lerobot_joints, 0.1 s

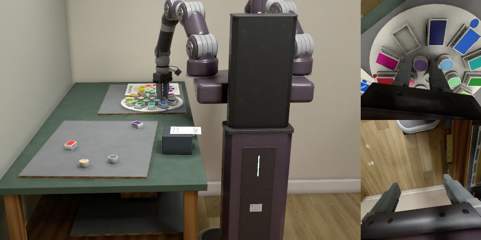R joints -24 40 15 104 0 21 24, 412 -35 77, 0 0 -100, 0 100 0, 94. L joints 21 40 35 73 0 31 29, 471 346 48, 1 0 -100, -76 65 0, 38. Torso joints 734. Base. Camera -1643 347 637, 95 -4 -32, -4 -100 0
{"right_j1.pos": -23.6, "right_j2.pos": 39.9, "right_j3.pos": 15.2, "right_j4.pos": 103.6, "right_j5.pos": -0.1, "right_j6.pos": 21.2, "right_j7.pos": 23.7, "right_grip.pos": 100, "left_j1.pos": 20.8, "left_j2.pos": 39.7, "left_j3.pos": 35.5, "left_j4.pos": 73.4, "left_j5.pos": -0.1, "left_j6.pos": 30.6, "left_j7.pos": 29.0, "left_grip.pos": 40, "t1.pos": 734.0, "forward.pos": 0.0, "left.pos": 0.0, "turn_left.pos": 0.0}

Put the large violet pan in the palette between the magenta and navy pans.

{"right_j1.pos": -23.6, "right_j2.pos": 39.9, "right_j3.pos": 15.3, "right_j4.pos": 103.7, "right_j5.pos": -0.1, "right_j6.pos": 21.2, "right_j7.pos": 23.7, "right_grip.pos": 100, "left_j1.pos": 22.2, "left_j2.pos": 34.7, "left_j3.pos": 36.4, "left_j4.pos": 77.6, "left_j5.pos": 0.0, "left_j6.pos": 30.6, "left_j7.pos": 27.0, "left_grip.pos": 40, "t1.pos": 734.0, "forward.pos": -0.1, "left.pos": -0.1, "turn_left.pos": 0.0}
